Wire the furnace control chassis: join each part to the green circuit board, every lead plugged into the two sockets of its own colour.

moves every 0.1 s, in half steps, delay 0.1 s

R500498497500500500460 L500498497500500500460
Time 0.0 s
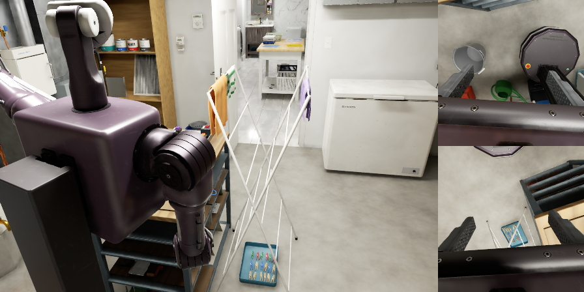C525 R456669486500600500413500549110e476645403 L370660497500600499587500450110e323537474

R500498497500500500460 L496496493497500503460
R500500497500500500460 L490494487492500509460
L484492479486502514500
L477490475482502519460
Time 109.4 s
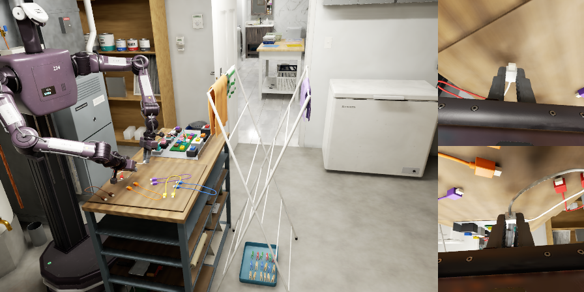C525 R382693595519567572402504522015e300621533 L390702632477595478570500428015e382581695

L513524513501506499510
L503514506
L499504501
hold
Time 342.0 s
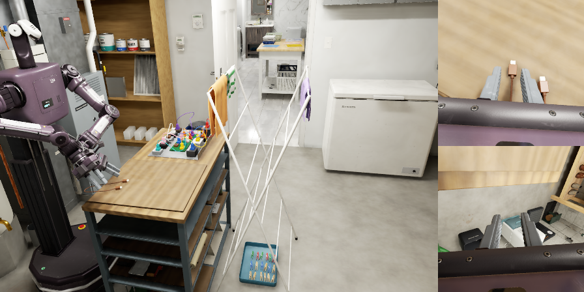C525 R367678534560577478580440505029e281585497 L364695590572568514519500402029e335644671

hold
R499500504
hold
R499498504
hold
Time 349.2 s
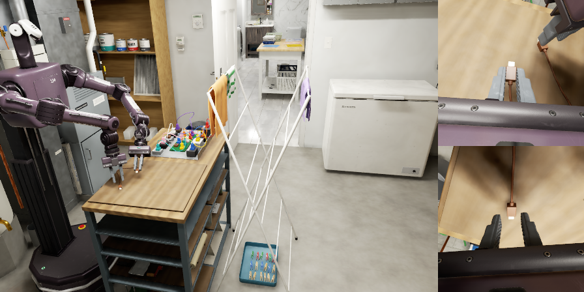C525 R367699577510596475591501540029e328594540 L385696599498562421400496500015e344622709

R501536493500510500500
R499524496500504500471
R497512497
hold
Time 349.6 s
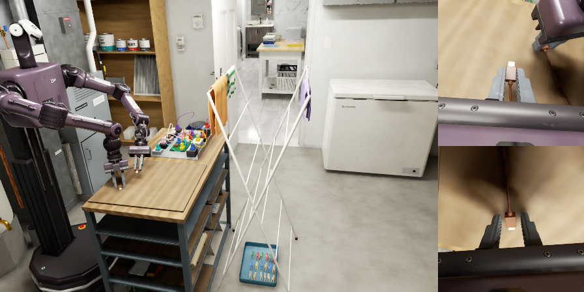C525 R368707576508596475594500533029e328599542 L385696599498562421400496500015e344622709

hold
hold
hold
R497494497
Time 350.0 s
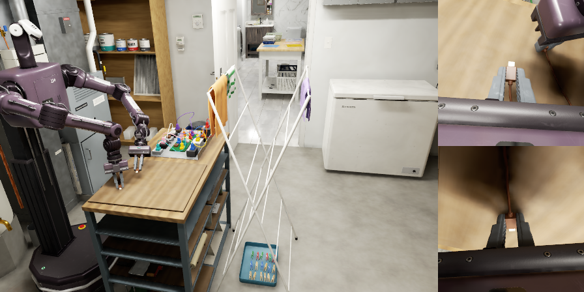C525 R368707576509596475594500533015e328599542 L385696599498562421400496500015e344622709

R498480490500496500500
R498466479500492500500
R498468456500482500500
R495480436500474500500
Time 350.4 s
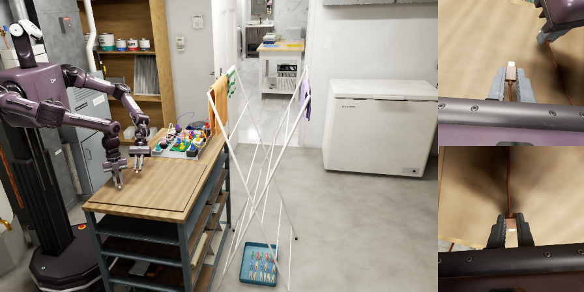C525 R368702573510596475592500538015e327597539 L385696599498562421400496500015e344622709

R495502434500474500500
R498520445500478500500
R498528465500486500500
R498526484501492499510
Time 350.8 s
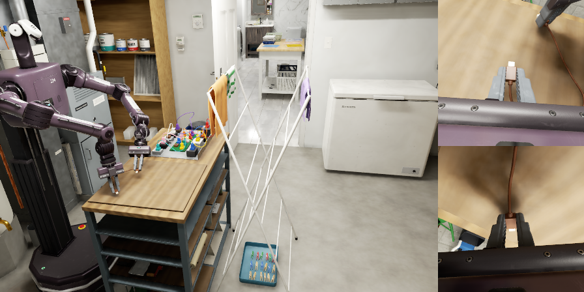C525 R368705559514596478584501555015e322594528 L385696598498562422400496500015e344622709

R499514496
R497504500
R497500500
hold
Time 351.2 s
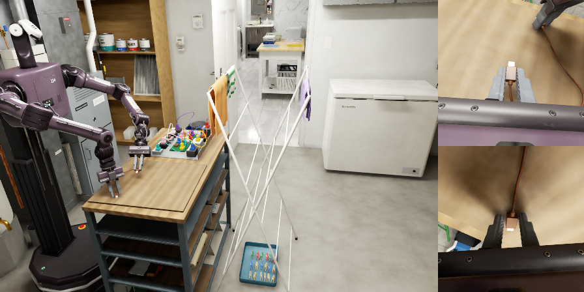C525 R368707559515596478583500556025e321595527 L385696599498562421400496500015e344622709

hold
R497498500497500500500
R497498500489500494500
R497498500479500485500
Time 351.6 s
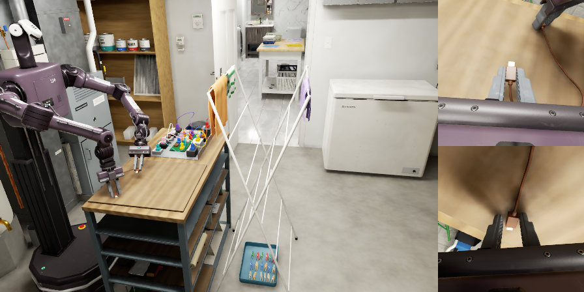C525 R368707559515596476583500556025e321595527 L385696599498562421400496500015e344622709

R496496501470500479500
R499494501464500479500
R499496501462500476500
R500496500463500475500
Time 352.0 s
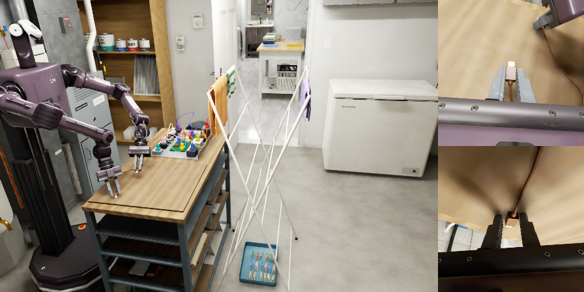C525 R368706559529585456583501556025e326597536 L385696599498562421400497500015e344622709

R497496500470500479500
R497496500477500486500
R499496499487500493500
hold
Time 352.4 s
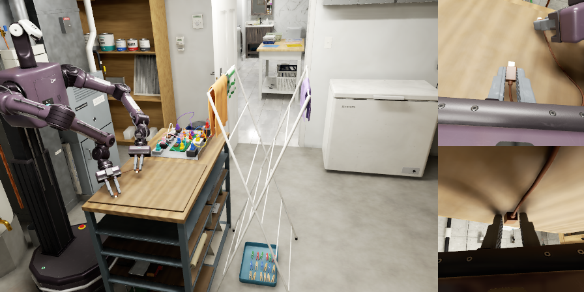C525 R368706559540569440583500556025e330604550 L385696599498562421400496500015e344622709

hold
hold
hold
hold
R494500500500520500500e507502530
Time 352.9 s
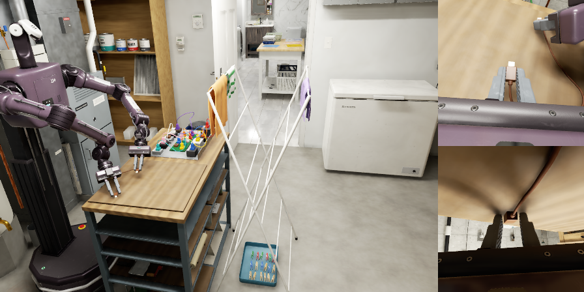C525 R368706559541569440583500556025e330605551 L385696599498562421400496500015e344622709

R494500500500540500500e515496565
R496496504499542499500e513490569
R497496506499536499475e508494561
R499498501501522499500
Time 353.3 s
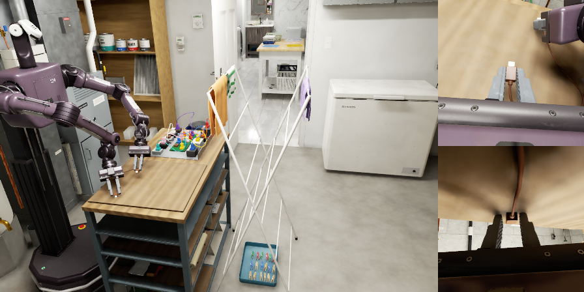C525 R368706559524568431594500533025e333603565 L385696599498562421400496500015e344622709

R497498497501508499500
hold
hold
hold
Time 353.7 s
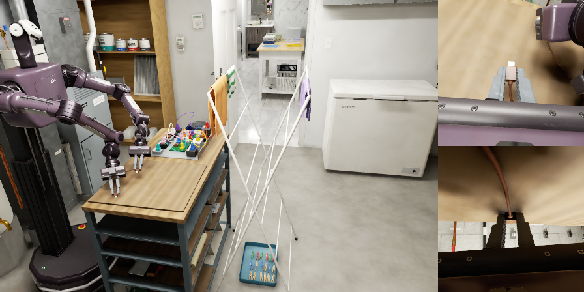C525 R368706559520568430596500527015e333603565 L385696599498562421400496500015e344622709

R499496501501500501500 L499496501
R497482500509500503500 L499484501503502500500
R499462499518498501500 L499466501504506499500
R503440506531498503500 L499446510506512494500
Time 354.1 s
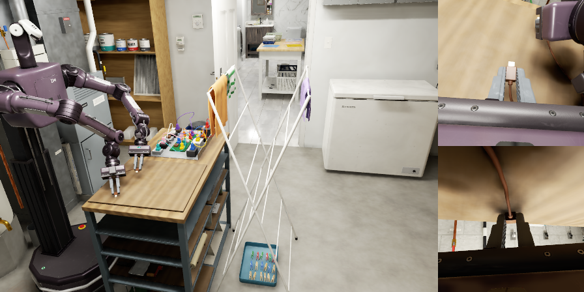C525 R368704560519570431596500527015e333601563 L385695599497562422400496501015e345621709

R509424514540498505500e485410410 L500432520508520489500e510480504
R516422530544496504500 L502430533508532477500e517444514
R522430541544496501500 L500440545507542467500e520428517
R524444544537500500500 L505450549502548463500e510442515
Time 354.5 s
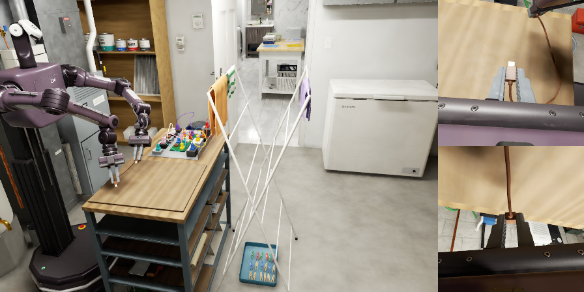C525 R370689563518587454596495528015e330584545 L386682603492567426401506516015e347613713

R524456544533502498500 L503464545501548462500e507458510
R526466542530502498500 L506474542498548462500e502462510
R523472539527502498500 L505478541498548462500
R522478541524504496500 L502482538497548463500
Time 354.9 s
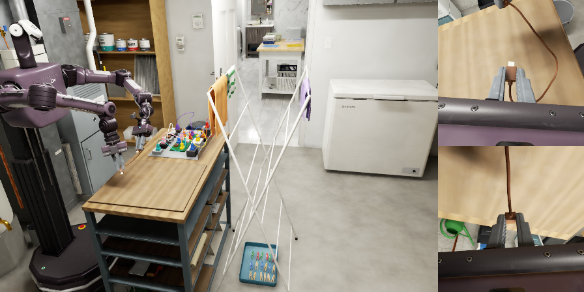C525 R376679573518596477596488526015e326578536 L387673614486571431419532549015e348602717

R520480539524506496500 L500484537495548462500
R520482539523508497500 L502486535493548462500
R520484539523508497500 L502488535493548462500
R519486541523508497500 L503490534491548463500
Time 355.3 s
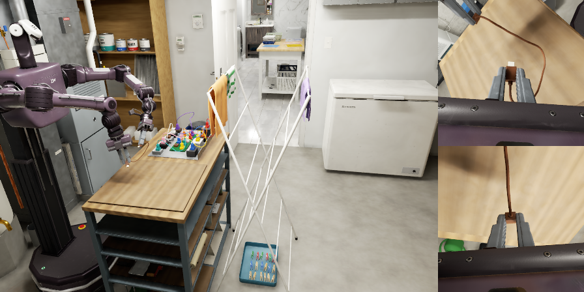C525 R381675582520598494596482519015e324578533 L388670622483573434454553571015e347596720

R519486538523508497500 L502490533491548463500
R519488538521508498500 L500490531491548463500
R519488538521510498500 L499492530491548463500
R517488539524510498500 L502492530488548463500
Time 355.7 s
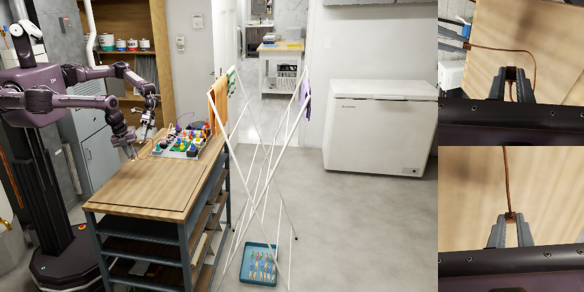C525 R385672591521597509597478509015e324580532 L389668630480575436499565576015e346591722

R517490539523510500500 L503492528488548463500
R519490538523510500500 L500494525488548463500
R517490537523512500500 L499496527487548465500e503478500
R517490537523512500500 L499496527487548465500
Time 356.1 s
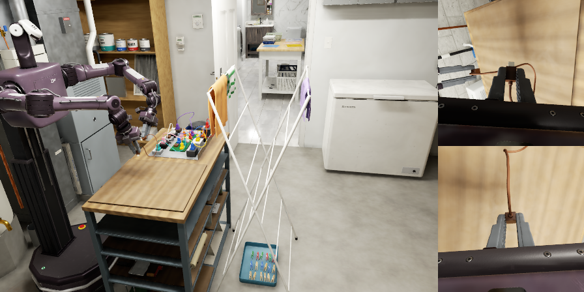C525 R390670601522594526597478496015e324585532 L390667637478575438548564560015e345586723

R516492538523512500500 L502494524485546463500
R516490538524512501500 L500494523485546463500
R515492537523512503500 L499496524485548463500
R515492537523512503500 L500496523484548465500
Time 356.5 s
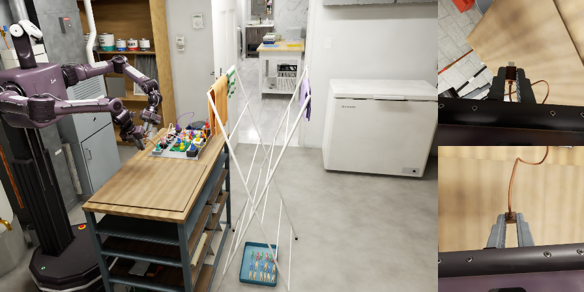C525 R395668610524589539597481483015e325590532 L390666643477575438581550531015e344582725

R516492538524514504500 L500496523484546465500
R516492535524514504500 L500496520485546463500
R516492535524512504500 L499496518483546463500
R513492535524512507500 L499496518484546465500e504498499
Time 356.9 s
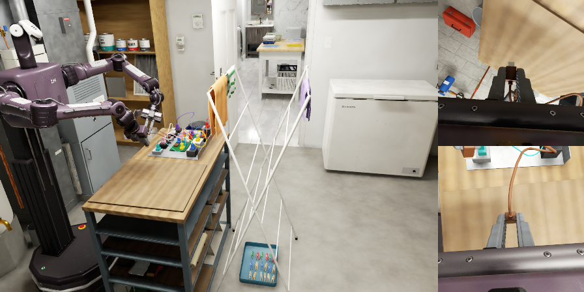C525 R398667619525582552595489471015e325596534 L391666648475574438596527494015e343580725

R513492532523512505500 L497496517484542468500e503498497
R509494525518510504500 L496498513488532475500
R503496517513506504500 L499498507491524480500
R500494508507502501500
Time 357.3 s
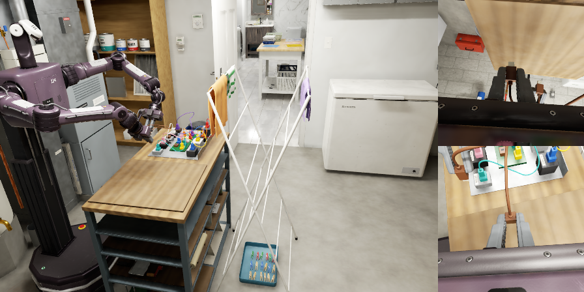C525 R401666625526575561593498463015e325599535 L391666651474574437594505467015e342579726

L497498500499504496500
hold
L497498500500500500500
hold
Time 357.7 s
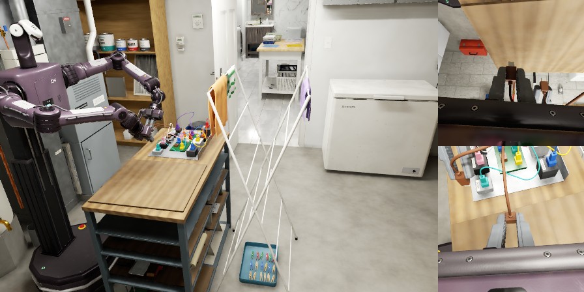C525 R402666626526573563593500462015e325600535 L391665652474574437592500462015e342578726

hold
hold
R497498497
hold
R497498497
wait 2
B501503501
B504511505
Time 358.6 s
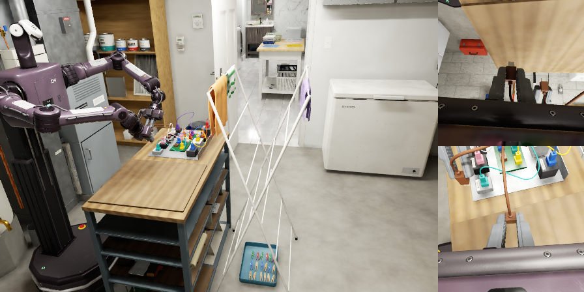C525 R402666626526573563593499462015e325600535 L391666652474574437592500462015e342578726

B508523511
B511534517
B514543521
B516548524
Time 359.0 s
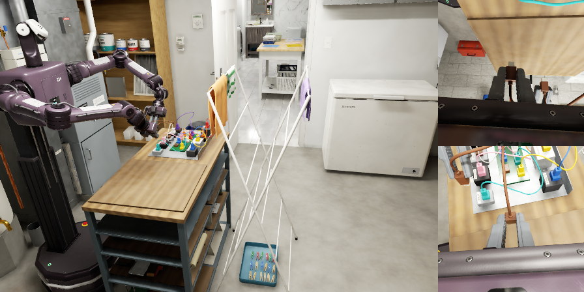C525 R409666645523573564594500467015e337600552 L397665670477574436594500466015e345578742

B517551526
B517551526
B516547523
B514541520
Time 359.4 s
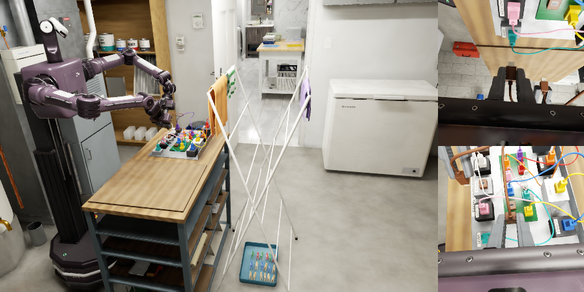C525 R420666678518574565597500474015e354600577 L406666703482573434596500474015e348578769

B511532516
B507521511
B503509505
hold
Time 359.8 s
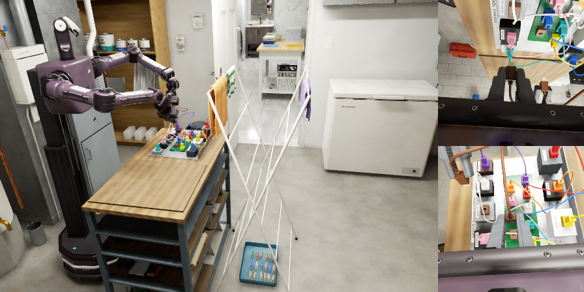C525 R423665693516574566597499477015e361600587 L408665717484573434597500477015e348578782

hold
hold
hold
hold
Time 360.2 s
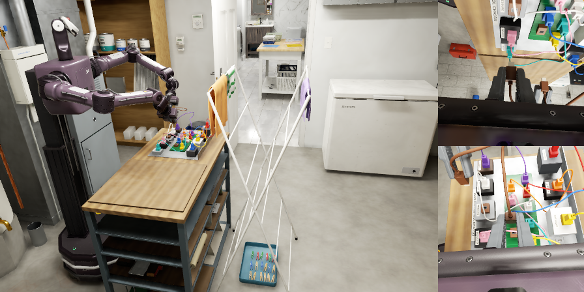C525 R423665691516573566597500477015e361600588 L408665715484574434597500477015e348578781

hold
hold
hold
hold
